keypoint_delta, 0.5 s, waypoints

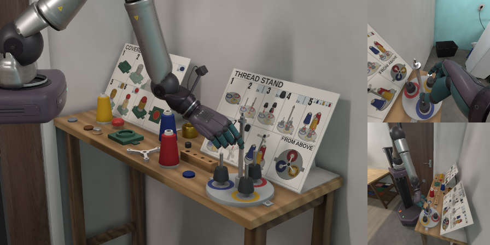R 129 518 1364, 48 80 36, 62 -2 -79, 38, tips 15 10 124, 15 83 126, 7 43 74, -10 41 66, -22 39 59. Base. Camera 674, 0 32 95, 100 0 0

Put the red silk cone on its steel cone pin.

R460502545407502520447503579t500500500i500500500m500500500r500500500l500499499 B500500500
